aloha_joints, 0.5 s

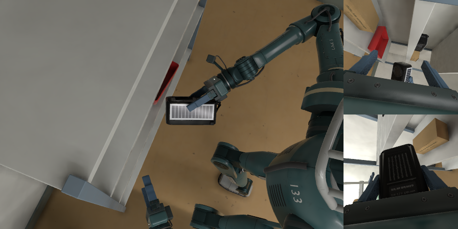R joints 50 77 -71 133 -132 13 86, 423 -138 880, 59 73 -35, 16 -53 -83, 88. L joints 32 73 -58 125 -81 0 -129, 452 153 867, 64 -75 -18, 6 -19 98, 101. Torso joints 282. Camera 427 239 1805, 4 -33 -94, -93 -37 9
[0.564, 1.271, -1.015, 2.176, -1.413, -0.008, -2.259, 0.92, 0.865, 1.340, -1.232, 2.326, -2.312, 0.226, 1.507, 0.80, 0.282]

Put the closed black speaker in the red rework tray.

[0.628, 1.286, -1.075, 2.183, -1.390, -0.021, -2.261, 0.92, 0.886, 1.345, -1.238, 2.331, -2.284, 0.229, 1.495, 0.71, 0.224]
